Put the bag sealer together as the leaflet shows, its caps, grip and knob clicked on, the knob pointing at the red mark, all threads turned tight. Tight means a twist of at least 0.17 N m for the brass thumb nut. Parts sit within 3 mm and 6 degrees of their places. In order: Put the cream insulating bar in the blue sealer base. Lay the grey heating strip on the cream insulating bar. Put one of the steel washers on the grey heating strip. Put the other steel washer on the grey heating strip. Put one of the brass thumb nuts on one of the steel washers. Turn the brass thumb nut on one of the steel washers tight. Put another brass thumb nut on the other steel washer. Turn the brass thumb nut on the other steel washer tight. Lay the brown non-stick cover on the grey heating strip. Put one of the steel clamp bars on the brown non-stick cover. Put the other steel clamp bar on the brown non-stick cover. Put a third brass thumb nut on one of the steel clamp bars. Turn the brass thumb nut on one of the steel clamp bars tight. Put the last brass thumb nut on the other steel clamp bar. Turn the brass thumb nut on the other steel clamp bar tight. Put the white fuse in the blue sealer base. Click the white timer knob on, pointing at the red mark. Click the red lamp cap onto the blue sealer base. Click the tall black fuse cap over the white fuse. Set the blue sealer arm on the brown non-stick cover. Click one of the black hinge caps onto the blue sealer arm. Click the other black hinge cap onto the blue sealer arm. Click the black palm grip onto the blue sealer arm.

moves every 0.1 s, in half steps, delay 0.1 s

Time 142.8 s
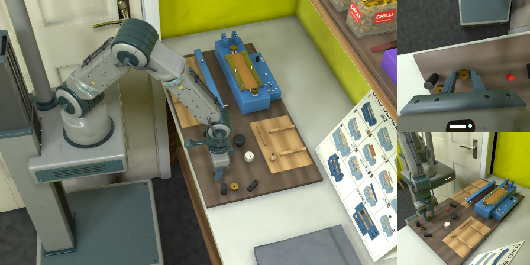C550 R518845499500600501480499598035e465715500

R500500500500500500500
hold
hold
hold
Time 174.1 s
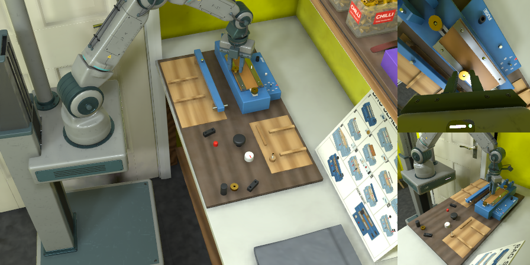C550 R533827598499600500597501477028e469719563

R499500498500384500500
R498500501501384502500
R500500500501384502500
R502500499500384500500
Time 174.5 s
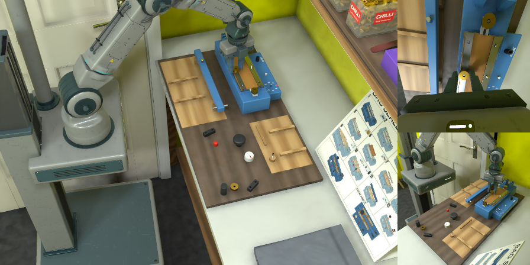C550 R533826598499600499582501558028e473719556

R500500500500384500500
R498500501501382502500e522508463
R499500498501382502500
R501500497500384500500
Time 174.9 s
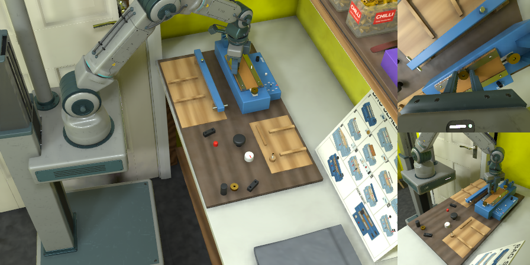C550 R533826598499600500511501599028e476720550

R498500501500384500500
R498500501501384502500
R502500499501384502500
R502500499500386500500e522518465
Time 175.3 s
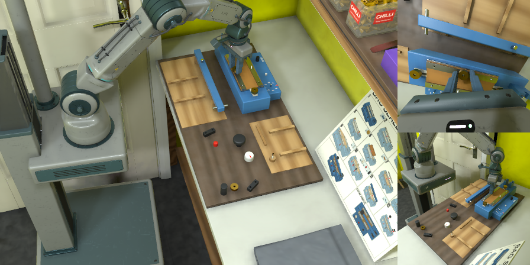C550 R533826598499600500433500574028e480723543

R500500500500404500500
R499500498500428500500
R500500500500460500500
hold
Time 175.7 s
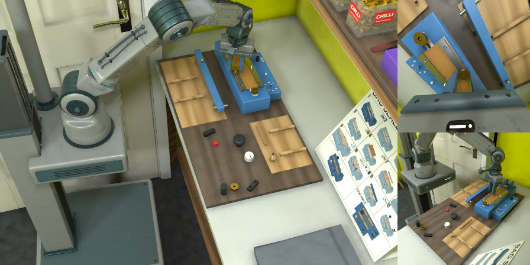C550 R533826598499600500401499514028e484726537

R500500500
hold
R500500500500500500472
hold
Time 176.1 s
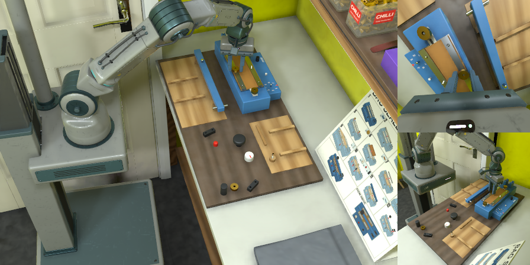C550 R533826598499600499400499508028e484726537

hold
hold
R500500500500506500500
R500500500500536500500
R500500500500568500500
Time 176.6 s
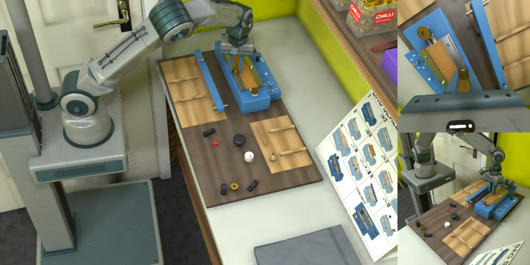C550 R533826598499600499400499509022e484726537

R500500500500594500500
R498500501500608500500
R498500501500614500500
R498500501500614500500e483488526
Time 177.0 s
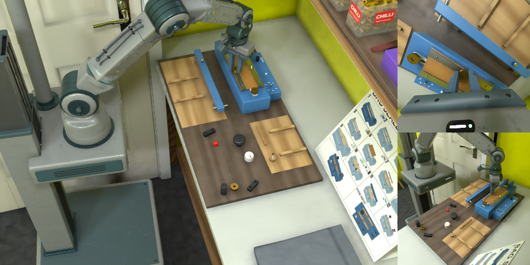C550 R533826598499600500424499565022e481723542

R498500501499614498500
R498500501500614500500
R498500501500614500500
R498500501500616500500
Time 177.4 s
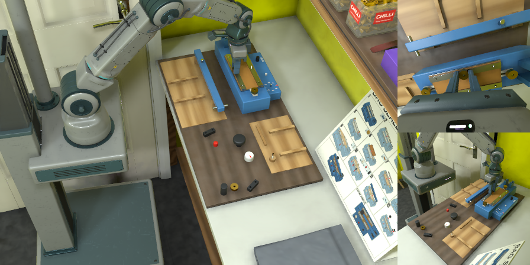C550 R533826598499600500497500600022e477721548

R500500500498616501500
R500500500498614501500
R500500500500614500500e485498526
R500500500500614500500
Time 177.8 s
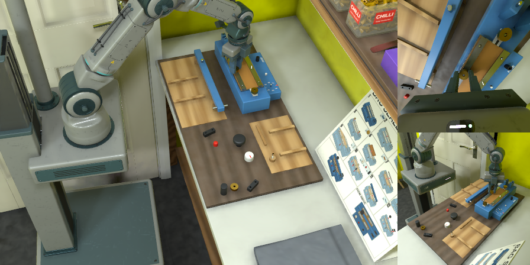C550 R533826598499600500572501570022e473719555

R500500500500616500500
R500500500498612501500
R500500500498594501500
R500500500500572500500
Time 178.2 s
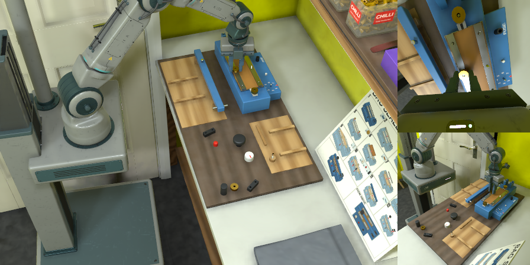C550 R533826598499600500600501495022e470719561

R500500500500542500500
hold
hold
hold
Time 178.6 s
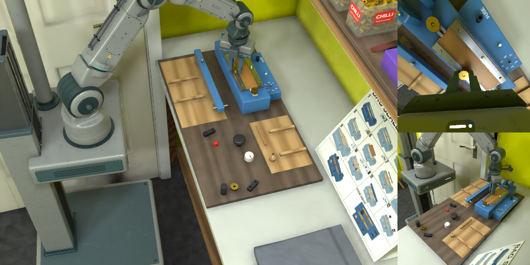C550 R533826598499600500593501463022e469719564

R500500500500502500510
R500500500500502500506
hold
hold
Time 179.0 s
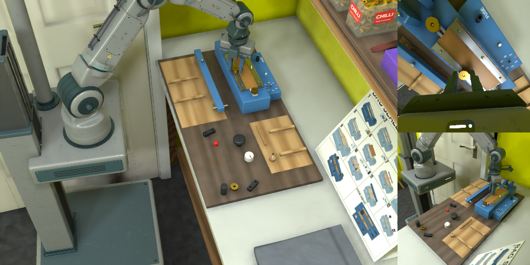C550 R533827598498600500593501462028e469719564

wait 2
R500482494500498500508
R498468482500492500500
R497468446499476498500
R497482413499458498500e491470440
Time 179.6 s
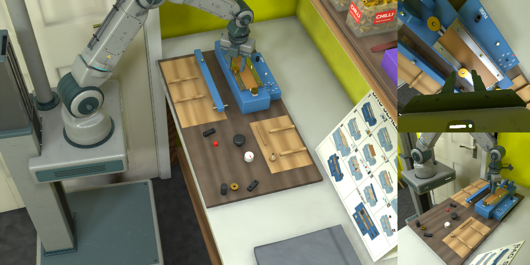C550 R533823596499600500593501464036e467718562

R496494392500450500500
R497500387500450500500
R496502390500450500500
R496504390500448500500
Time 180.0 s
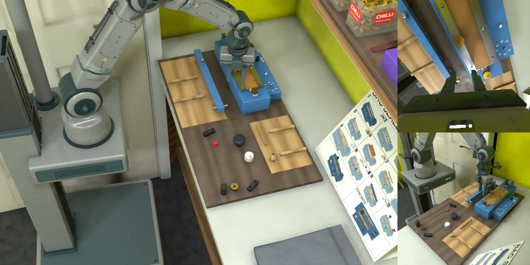C550 R533821576500600500600500496036e465712550

R496506390500448500500
R496508390498448501500
R494510392498448501500
R496512392500450500500
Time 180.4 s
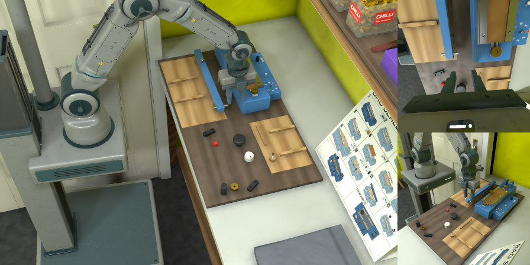C550 R532822553500600500594500533036e464709538

R496514390500450500500
R496514390500450500500
R494516392500448500500
R496518392498448501500
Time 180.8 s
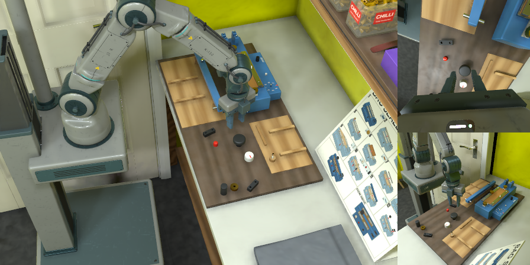C550 R532825530500600501576499565036e464709526

R496520392498450501500e506514435
R497520394500450500500
R494522392501450502500
R495524394500450500500
